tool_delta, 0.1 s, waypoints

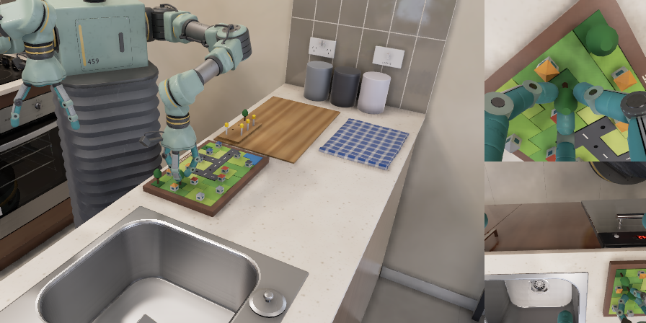R -447 461 998, 0 100 0, 87 0 50, 142, tips 0 -82 147, 71 41 147, -71 41 147. L -141 637 1039, 1 100 1, -81 0 59, 18, tips 0 17 146, 14 -8 146, -16 -8 146. Base. Camera 694, 2 49 87, 100 -5 0

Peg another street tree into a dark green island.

R500500500500500500500 L500500501500501499510t500505500i504498500m496498500 B500500500
